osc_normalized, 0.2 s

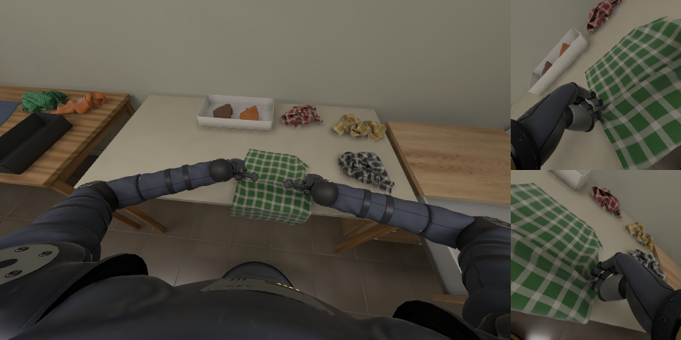R 467 -150 849, -1 0 -100, 99 -13 -1, 0, tips 16 47 122, 25 56 125, 4 56 124, -12 52 122, -27 54 109. L 497 130 849, -1 0 -100, -99 11 1, 0, tips 17 -48 121, 29 -55 125, 3 -54 124, -12 -51 122, -28 -53 109. Base. Head 8 55. Camera 121 10 1465, 57 8 -82, 14 -99 0

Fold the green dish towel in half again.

[0.024, 0.005, 0.104, 0.007, -0.006, 0.010, 1.00, 0.000, 0.000, 0.000, 0.000, 0.000, 0.000, 0.000, 0.000, 0.000, 0.000, 0.000, 0.000, 0.000, 0.000, 0.000, 0.016, 0.007, 0.111, -0.005, -0.007, 0.002, 1.00, 0.002, -0.009, -0.002, 0.000, 0.000, 0.000, 0.000, 0.000, 0.000, 0.000, 0.009, 0.000, 0.000, 0.000, 0.000, 0.000, 0.000, 0.000, 0.000, 0.000]
